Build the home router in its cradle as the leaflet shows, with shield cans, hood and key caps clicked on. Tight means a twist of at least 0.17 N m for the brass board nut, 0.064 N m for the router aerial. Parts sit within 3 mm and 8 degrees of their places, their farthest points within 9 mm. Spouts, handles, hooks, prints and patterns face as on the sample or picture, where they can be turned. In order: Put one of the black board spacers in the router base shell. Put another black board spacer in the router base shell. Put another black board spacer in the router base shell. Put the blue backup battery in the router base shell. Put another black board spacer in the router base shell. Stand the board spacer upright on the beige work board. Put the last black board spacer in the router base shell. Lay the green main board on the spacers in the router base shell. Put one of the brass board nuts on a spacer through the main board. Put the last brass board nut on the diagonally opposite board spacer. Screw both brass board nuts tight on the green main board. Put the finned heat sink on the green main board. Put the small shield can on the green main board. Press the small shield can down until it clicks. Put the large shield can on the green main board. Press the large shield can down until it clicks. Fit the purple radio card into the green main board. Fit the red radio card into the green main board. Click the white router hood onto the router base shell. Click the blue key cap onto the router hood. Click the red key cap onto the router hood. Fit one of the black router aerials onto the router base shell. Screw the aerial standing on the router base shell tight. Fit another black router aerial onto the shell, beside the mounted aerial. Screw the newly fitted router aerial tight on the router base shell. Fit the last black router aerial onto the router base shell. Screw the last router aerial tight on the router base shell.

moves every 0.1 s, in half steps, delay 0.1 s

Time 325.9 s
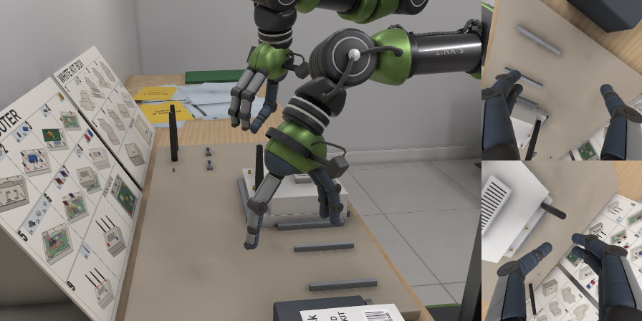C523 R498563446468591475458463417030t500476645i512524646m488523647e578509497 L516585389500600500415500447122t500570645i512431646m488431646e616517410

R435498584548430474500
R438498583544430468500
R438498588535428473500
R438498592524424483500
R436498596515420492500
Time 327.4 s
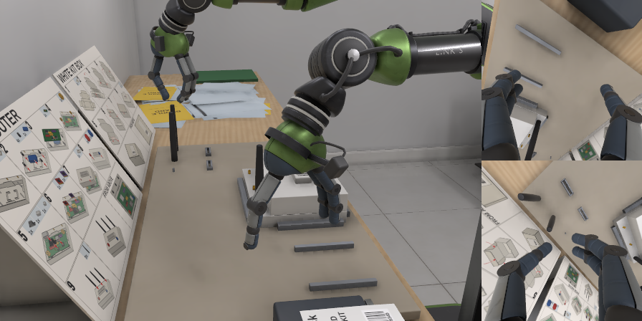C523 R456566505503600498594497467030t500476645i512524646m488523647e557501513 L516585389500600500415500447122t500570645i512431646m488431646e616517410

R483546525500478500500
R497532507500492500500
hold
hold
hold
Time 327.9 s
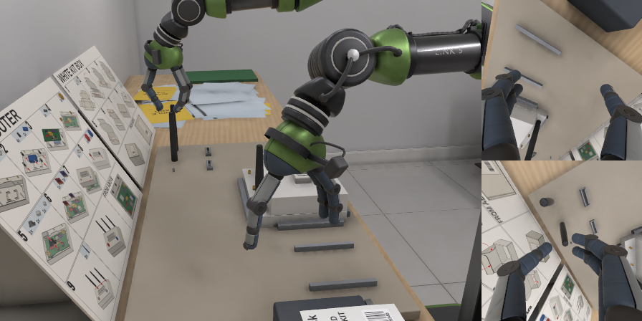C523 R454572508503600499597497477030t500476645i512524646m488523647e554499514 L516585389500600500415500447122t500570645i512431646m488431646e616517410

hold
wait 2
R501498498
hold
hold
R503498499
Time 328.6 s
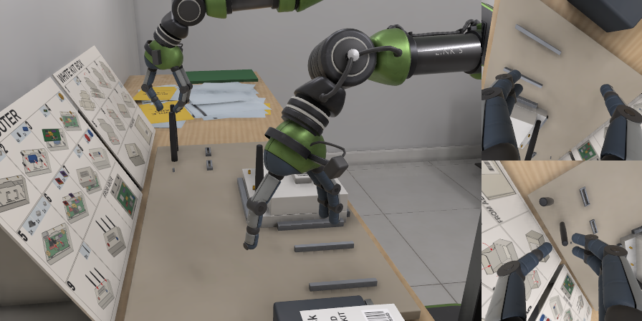C523 R454572508503600499597497476030t500476645i512524646m488523647e554499514 L516585389500600500415500447122t500570645i512431646m488431646e616517410

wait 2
R504522500t500504500i500495500m500495499
R505546498502500501500
R504574497t500500501i500499500m500499500
R504584497t500505499i500497499m500496499
R503572499t500501500i500500501m500501500
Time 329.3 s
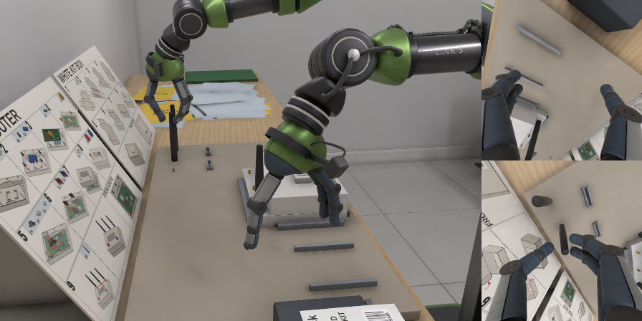C523 R454581508503600499597497476024t500479646i512520646m488520646e552497514 L516585389500600500415500447122t500570645i512431646m488431646e616517410

R504552500t500506498i500495499m500495499
R503526499t500499501i500500501m500500501
hold
hold
R504496502t500499500
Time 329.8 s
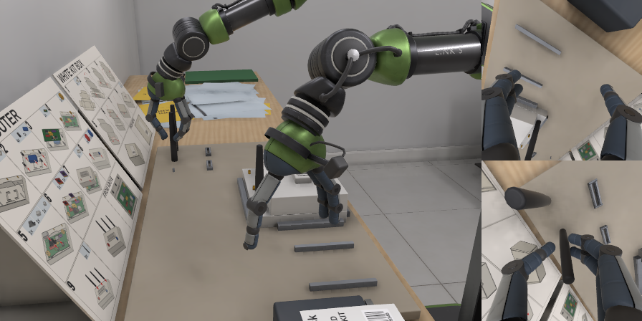C523 R454590508503600499597497476020t500481646i512519647m488519647e545491513 L516585389500600500415500447122t500570645i512431646m488431646e616517410

hold
Rt500505500i500495500m500495500
Ri500494500m500494500
Rt500505500i500494500m500494500
Rt500506500i500494500m500494500
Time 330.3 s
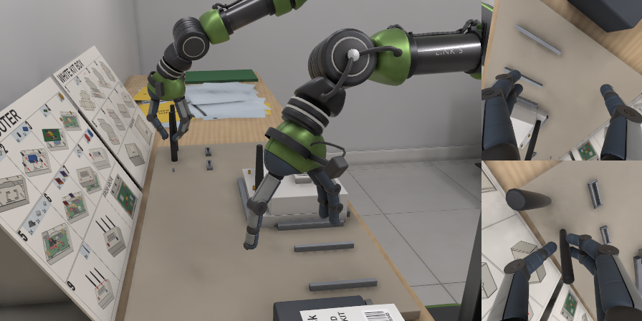C523 R454590508503600499597497476011t500485646i512514647m488514647e545491513 L516585389500600500415500447122t500570645i512431646m488431646e616517410

Rt500506500i500494500m500494500
Rt500501499i500493499m500494499
Rt500504498i500496498m500496498
Rt500509496i500493497m500494497
Rt500515494i500491496m500491496
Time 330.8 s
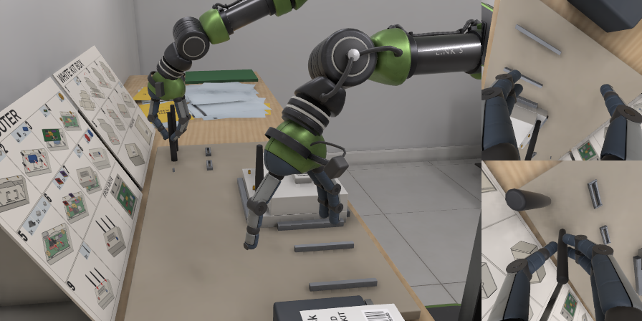C523 R454590508503600499597497476006t500487646i512510647m488510647e545491513 L516585389500600500415500447122t500570645i512431646m488431646e616517410

Rt500514494i500491496m500491496
Ri500490495m500490495
R503486499t500513494
R506476496i500489495
R520464481500494500500
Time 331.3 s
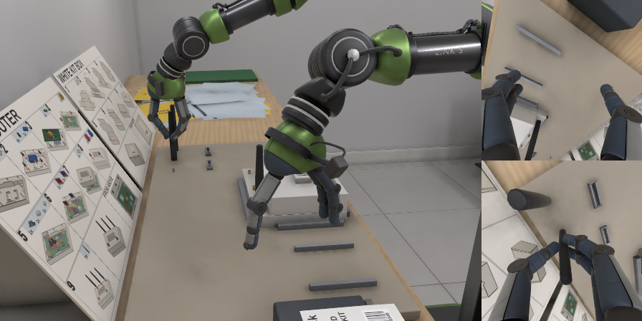C523 R454589508503600499597497476004t500489645i512510647m488510646e547493513 L516585389500600500415500447122t500570645i512431646m488431646e616517410

R540460459500486500500
R565462429499478502500
R583466409499470502500
R595472395500466500500
R599474390500464500500
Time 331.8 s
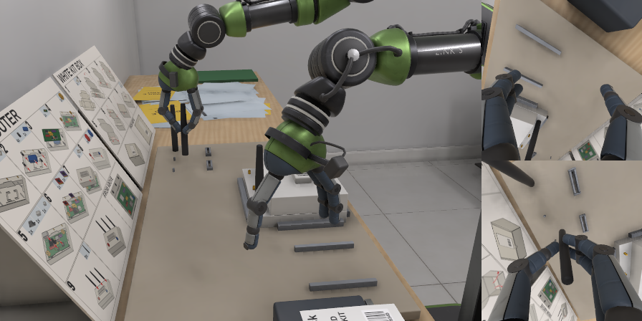C523 R465582495502600500599498490004t500489645i512510647m488510646e562504511 L516585389500600500415500447122t500570645i512431646m488431646e616517410

R599478390500466500500
R599478390500466500500
R596478391501466498500
R596478391499464497500
R595480395498466499500
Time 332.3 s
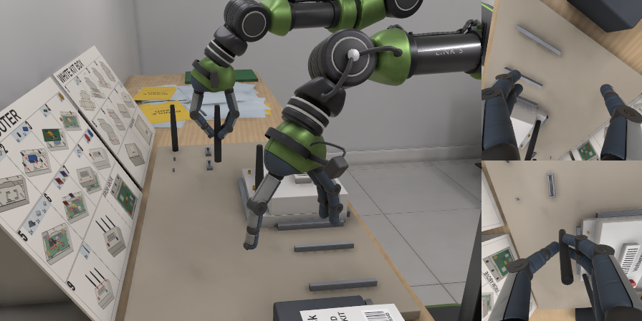C523 R488577469502600501598498519004t500489645i512510647m488510646e583512508 L516585389500600500415500447122t500570645i512431646m488431646e616517410

R589486401498468499500
R572492419498474499500
R553500441498482499500
R531504468498490499500
hold
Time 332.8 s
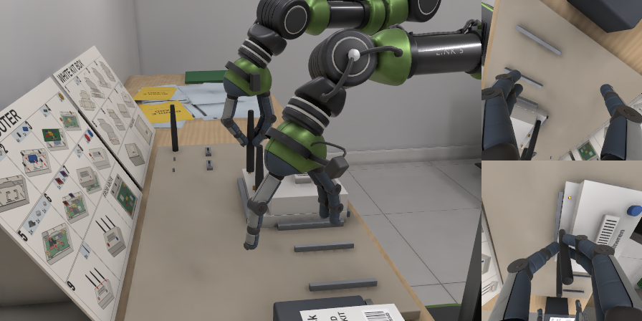C523 R502575454502600501594498535004t500489645i512510647m488510646e589514507 L516585389500600500415500447122t500570645i512431646m488431646e616517410

hold
hold
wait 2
R502500501
R502506501501500498500
R501510503
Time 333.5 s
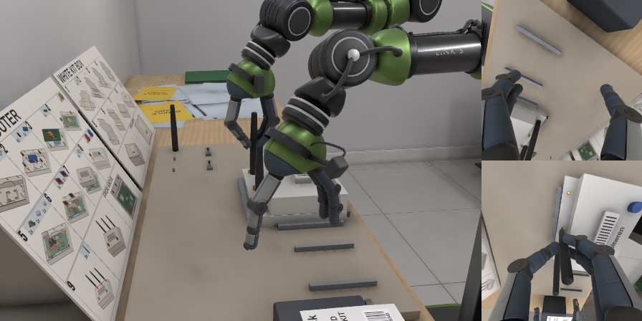C523 R503576453502600501593498536004t500489645i512510647m488510646e590514507 L516585389500600500415500447122t500570645i512431646m488431646e616517410

R501512503
R501512503
R502512501498500499500
R502514501
R501514503
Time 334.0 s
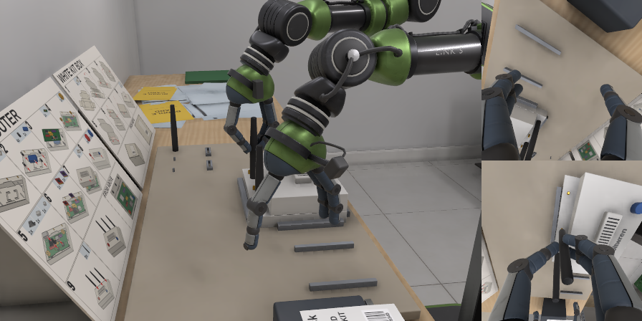C523 R503578453503600501593497536004t500489645i512510647m488510646e589514507 L516585389500600500415500447122t500570645i512431646m488431646e616517410

R501514503
R501512503499500497500
R502512501
R502512501
R502512501
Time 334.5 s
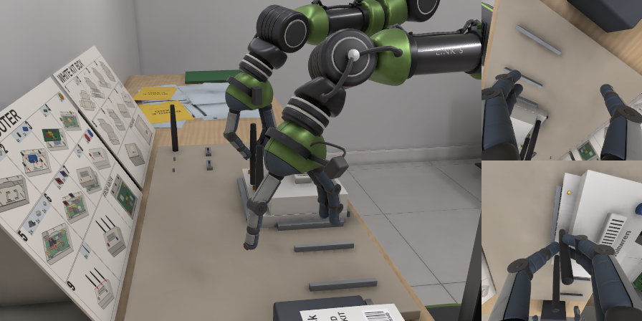C523 R503582453505600500593496536004t500489645i512510647m488510646e588513507 L516585389500600500415500447122t500570645i512431646m488431646e616517410

R502512501
R502510501
hold
R502498501
hold
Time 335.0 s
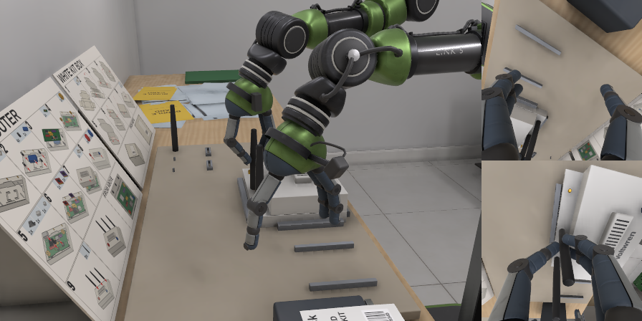C523 R503584453505600500593496536003t500489645i512509646m488511646e588513506 L516585389500600500415500447122t500570645i512431646m488431646e616517410

R501498503
hold
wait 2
R502498505500540500500
R502498505501580498500
R501498507502616496500
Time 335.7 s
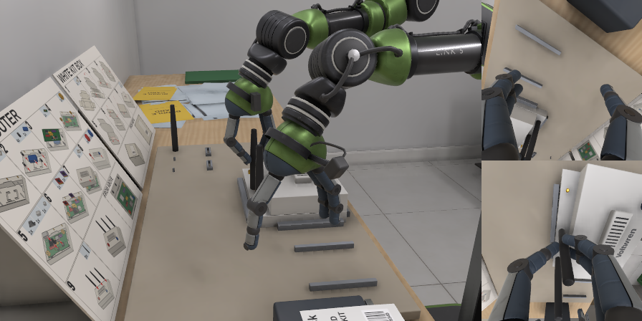C523 R503584453505600499596495526003t500489645i512509646m488511646e588513506 L516585389500600500415500447122t500570645i512431646m488431646e616517410

R501498507501630494500
R504498506500638496500
R504498506498640495500
R504498506497640496500
R505498504495640496500
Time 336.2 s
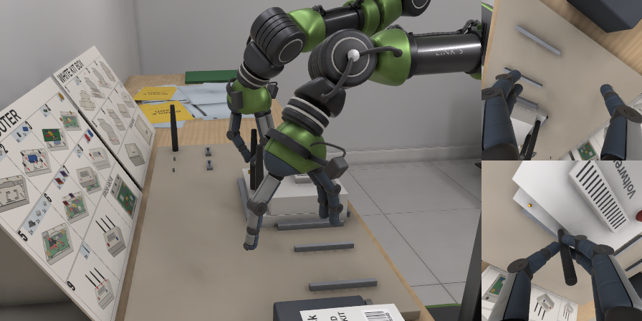C523 R503584454506600493575491435003t500489645i512509646m488511646e581510499 L516585389500600500415500447122t500570645i512431646m488431646e616517410

R505498504495640496500
R505498503495640497500
R506498501495640497500
R506498501496640500500
R504500500496640500500
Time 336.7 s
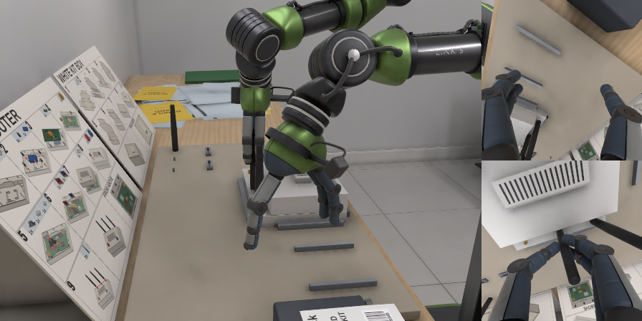C523 R504584454495599487472486405003t500490644i512509646m488511646e570504493 L516585389500600500415500447122t500570645i512431646m488431646e616517410

R504498497498640499500
R504498497498640499500
R501498498498640499500
R499500497497640501500
R499500497497640501500
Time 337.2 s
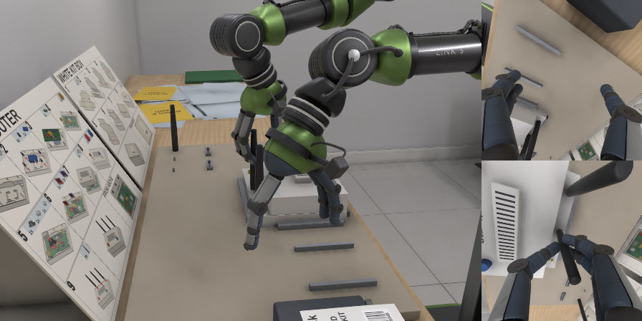C523 R505584453486599498404486476003t500490644i512509646m488511646e566502494 L516585389500600500415500447122t500570645i512431646m488431646e616517410

R499500497496640503500
R496500498496642503500
R496500500496642503500
R496500500497642501500
R495500502497642501500
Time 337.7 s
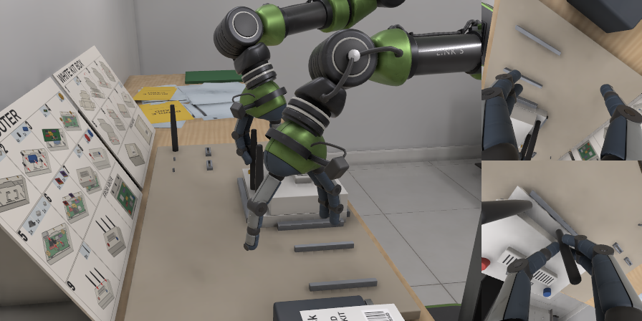C523 R504584452490599511431485571003t500489645i512509646m488511646e571506499 L516585389500600500415500447122t500570645i512431646m488431646e616517410

R495500502498642504500
R496500505498642504500
R496500505498640504500
R497500507498640504500
R497500507498640504500
